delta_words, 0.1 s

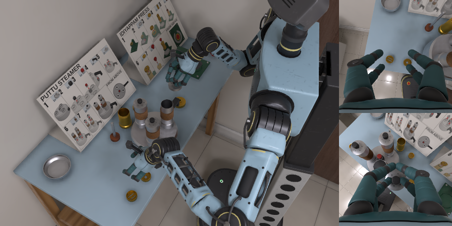R 11 970 923, -57 82 -9, -17 -1 98, 0, tips 19 -6 131, 19 7 131, -19 17 131, -19 -15 131. L -126 1062 594, -52 83 20, 36 0 93, 50, tips 19 33 131, 19 -33 131, -19 -33 131, -19 33 131. Base. Camera 2022, 0 79 62, 100 0 0

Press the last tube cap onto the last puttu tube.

R right 19 down 11 near 46 ccw 4t500502500i500497499m500495498r500505498 L right 0 open 1t500500500i500500500m500500500r500500500
